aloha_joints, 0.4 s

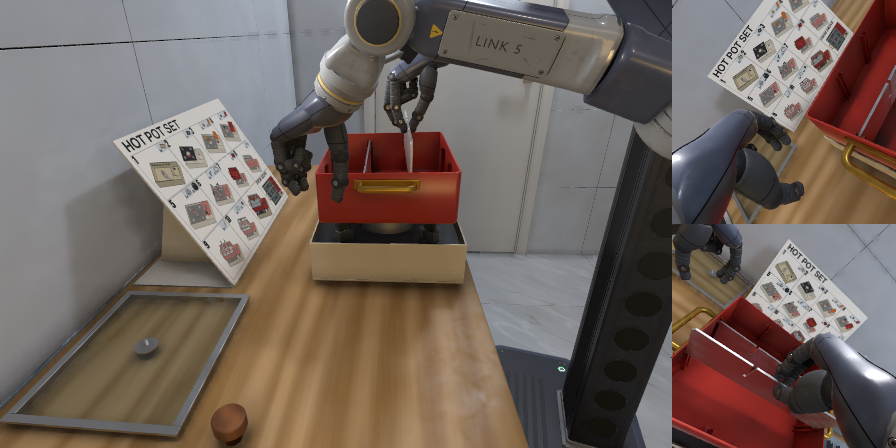R joints -26 94 -110 93 54 -82 112, 327 191 248, 5 1 -100, 96 26 5, 0, tips 15 41 124, 23 54 125, 6 54 125, -10 43 56, -22 42 51. L joints 104 50 -83 102 66 -69 -25, 402 415 207, 0 0 -100, -97 26 0, 50, tips 15 -14 125, 24 -79 126, 6 -79 125, -10 -40 66, -21 -39 59. Torso joints 706. Base. Camera 176 883 399, 36 -83 -43, -93 -37 -5
[1.814, 0.875, -1.441, 1.789, 1.160, -1.212, -0.432, 0.52, 0.015, -0.014, 0.125, 0.024, -0.079, 0.126, 0.006, -0.079, 0.125, -0.010, -0.040, 0.066, -0.021, -0.039, 0.059, -0.449, 1.640, -1.922, 1.629, 0.938, -1.438, 1.961, 0.00, 0.015, 0.041, 0.124, 0.023, 0.054, 0.125, 0.006, 0.054, 0.125, -0.010, 0.043, 0.056, -0.022, 0.042, 0.051, 0.706, 0.000, 0.000, 0.000]

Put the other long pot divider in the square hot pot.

[1.814, 0.874, -1.441, 1.788, 1.160, -1.212, -0.433, 0.52, 0.015, -0.014, 0.125, 0.024, -0.079, 0.126, 0.006, -0.079, 0.125, -0.010, -0.040, 0.065, -0.021, -0.039, 0.059, -0.459, 1.579, -1.957, 1.601, 0.880, -1.415, 1.984, 0.00, 0.016, 0.056, 0.118, 0.022, 0.046, 0.122, 0.006, 0.047, 0.121, -0.010, 0.044, 0.055, -0.021, 0.041, 0.051, 0.706, 0.000, 0.000, 0.000]
